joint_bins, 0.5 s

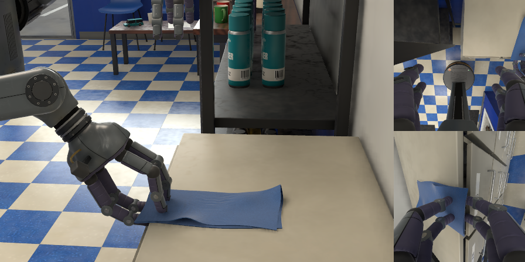R joints 122 109 -124 132 -118 59 30, 541 -363 17, 64 0 -77, -77 -1 -64, 20, tips 22 -23 176, 22 16 176, -22 18 176, -22 -21 177. L joints 125 29 -102 87 -60 97 -33, 535 3 264, 0 0 -100, 0 -100 0, 151, tips 22 88 176, 22 -88 176, -22 -88 176, -22 88 176. Torso joints 619. Camera 728 -1153 479, -12 92 -37, 99 12 -3

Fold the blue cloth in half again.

125 138 129 135 117 118 129 17 128 128 128 128 122 128 128 122 129 128 132 128 128 128 128 128 128 128 128 255 128 128 128 128 128 128 128 128 128 128 128 128 128
